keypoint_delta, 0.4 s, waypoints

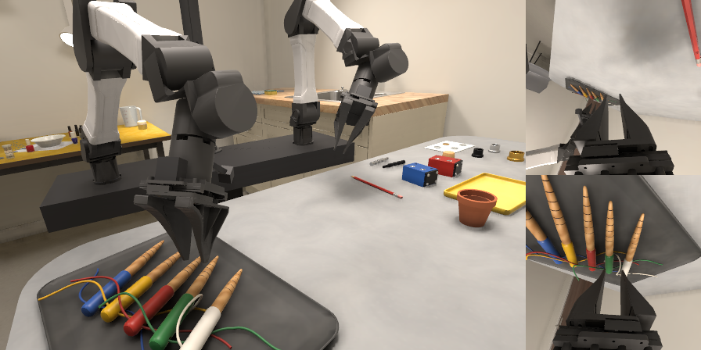R -106 234 346, -15 86 -49, 96 -1 -29, 27. L 172 192 685, -42 72 -55, 91 34 -26, 20. Camera 312, -2 34 94, 100 6 0

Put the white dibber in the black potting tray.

R476473529500500500500501500 L500500500500500500500500500
